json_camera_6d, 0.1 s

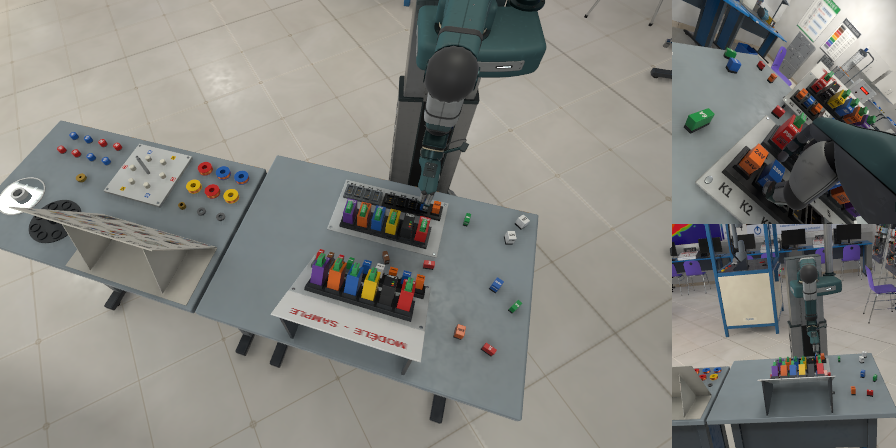R 270 -68 1179, 2 59 81, -30 78 -55, 21, tips 16 21 124, 17 70 125, 7 45 65. Base. Camera 1044, -5 -51 -86
{"arm": {"position": [0.270, -0.068, 1.179], "rotation": [0.953, 0.231, -0.195, -0.301, 0.776, -0.554], "gripper": 0.021, "thumb": [0.016, 0.021, 0.124], "index": [0.017, 0.070, 0.125], "middle": [0.007, 0.045, 0.065]}, "base": [0.000, 0.000, 0.000]}

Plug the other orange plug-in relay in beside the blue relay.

{"arm": {"position": [0.272, -0.073, 1.154], "rotation": [0.952, 0.222, -0.210, -0.303, 0.778, -0.551], "gripper": 0.025, "thumb": [0.015, 0.020, 0.124], "index": [0.015, 0.074, 0.126], "middle": [0.006, 0.044, 0.070]}, "base": [0.000, 0.000, 0.000]}
